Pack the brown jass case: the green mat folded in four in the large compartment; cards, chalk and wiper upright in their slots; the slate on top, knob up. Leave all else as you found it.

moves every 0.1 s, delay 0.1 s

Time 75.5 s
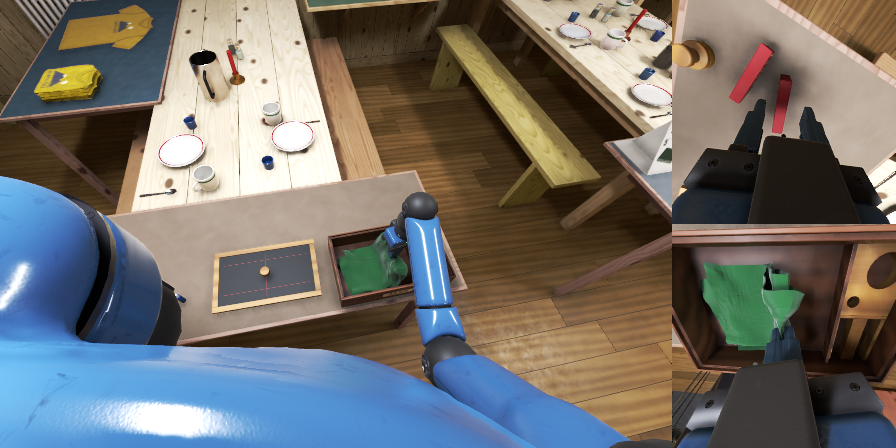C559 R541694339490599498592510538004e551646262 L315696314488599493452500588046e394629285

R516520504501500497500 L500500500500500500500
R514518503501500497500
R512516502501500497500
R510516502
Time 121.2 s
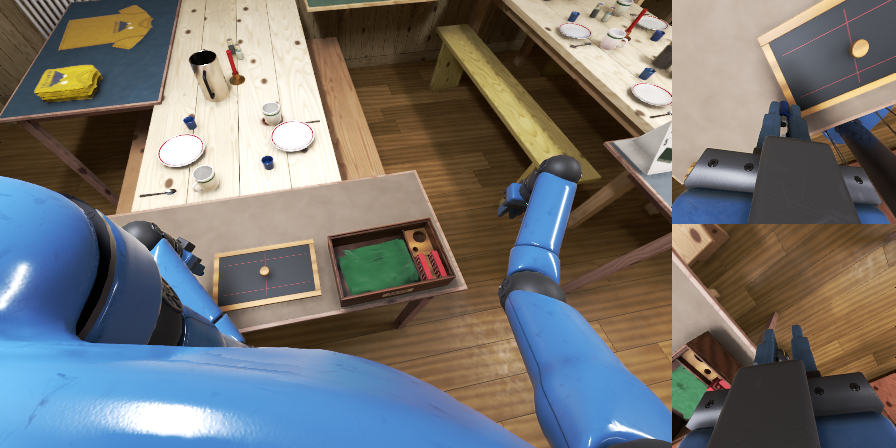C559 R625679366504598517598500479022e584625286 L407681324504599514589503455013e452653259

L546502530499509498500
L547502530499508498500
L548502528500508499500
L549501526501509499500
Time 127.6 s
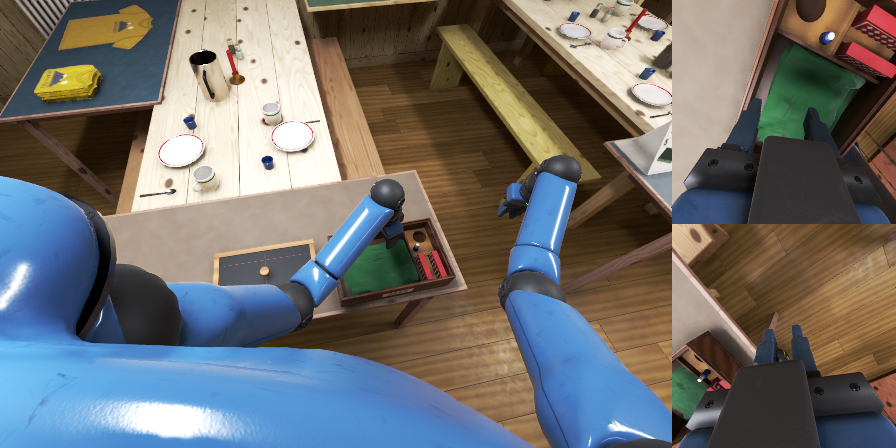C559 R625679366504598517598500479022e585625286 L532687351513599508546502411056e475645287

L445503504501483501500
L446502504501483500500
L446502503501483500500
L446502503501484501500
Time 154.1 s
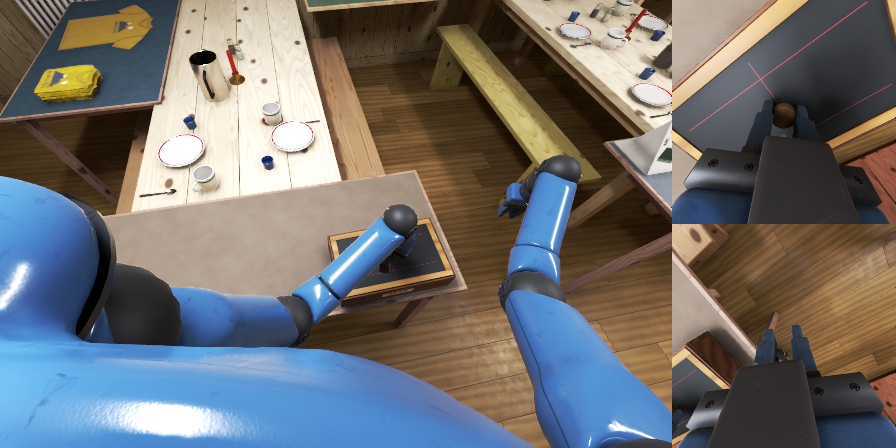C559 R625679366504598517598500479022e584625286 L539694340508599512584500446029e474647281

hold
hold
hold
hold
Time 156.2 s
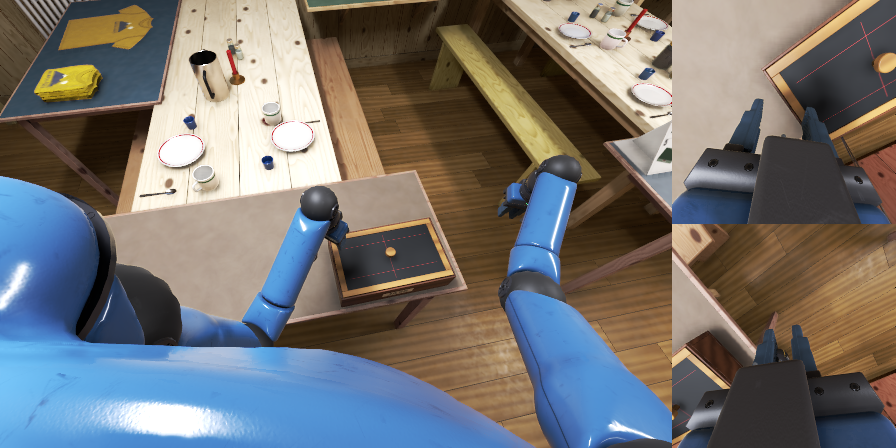C559 R625679366504598517598500479022e585625286 L495676342510598516584500446052e455652269

hold
hold
hold
L500500500
L500501500
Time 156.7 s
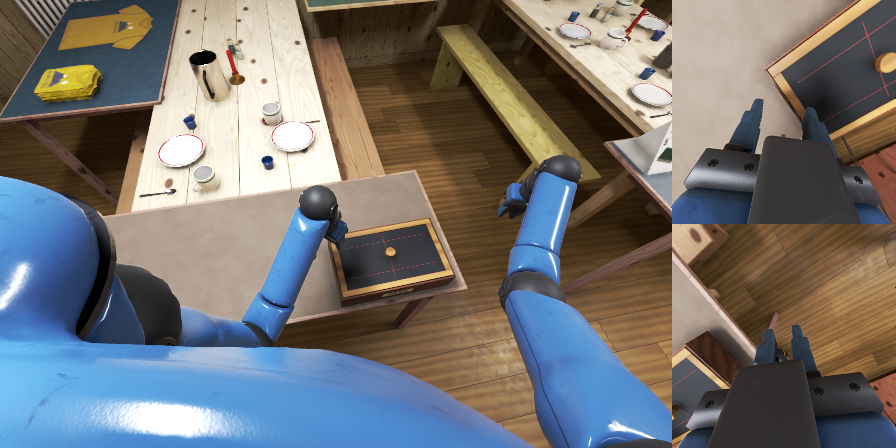C559 R625679366504598517598500479022e584625286 L495676342510598516584501446052e455652269

hold
L500500500
hold
hold
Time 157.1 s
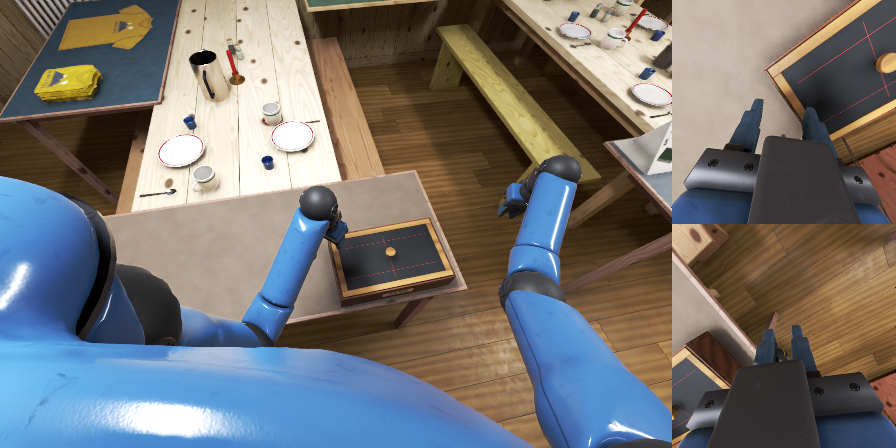C559 R625679366504598517598500479022e584625286 L495676342510598516584501446052e455652269

hold
hold
hold
hold
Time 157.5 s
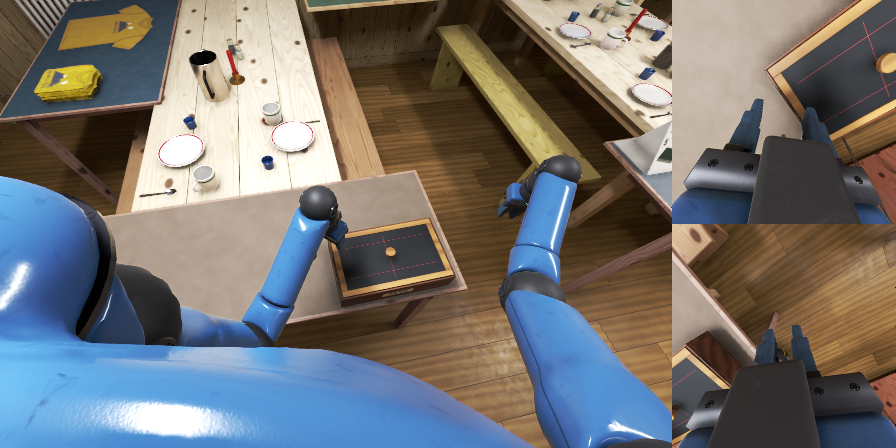C559 R625679366504598517598500479022e584625286 L495676342510598516584501446052e455652269

hold
hold
hold
hold
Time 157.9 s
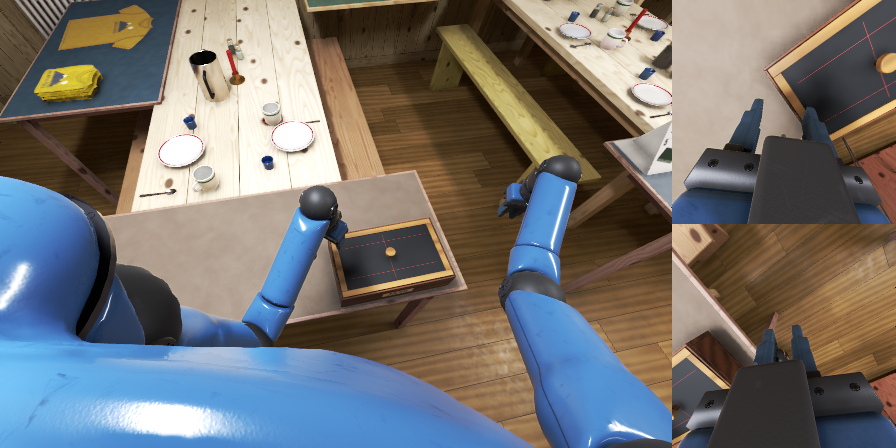C559 R625679366504598517598500479022e584625286 L495676342510598516584501446052e455652269

done
